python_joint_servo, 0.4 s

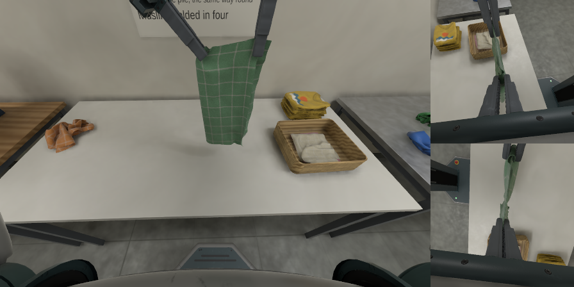R joints 139 23 -111 87 -42 94 -32, 540 -102 455, -6 4 -100, 100 -1 -7, 2. L joints 118 37 -87 97 137 -72 -27, 540 36 450, -7 -65 -76, -100 4 6, 10. Torso joints 654. Base. Head 0 49. Camera 134 2 576, 66 0 -75, 0 -100 0
right.servo_j([2.421, 0.404, -1.941, 1.510, -0.737, 1.649, -0.565])
right.gripper.move(0.002)
left.servo_j([2.056, 0.654, -1.510, 1.695, 2.383, -1.259, -0.469])
left.gripper.move(0.010)
torso.move(0.654)
base.move(0.000, 0.000, 0.000)
head.move(-0.001, 0.850)

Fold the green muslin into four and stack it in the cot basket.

right.servo_j([2.420, 0.406, -1.942, 1.511, -0.739, 1.649, -0.567])
right.gripper.move(0.001)
left.servo_j([2.057, 0.653, -1.512, 1.692, 2.381, -1.266, -0.472])
left.gripper.move(0.001)
base.move(0.000, -0.120, -0.001)
head.move(-0.001, 0.848)
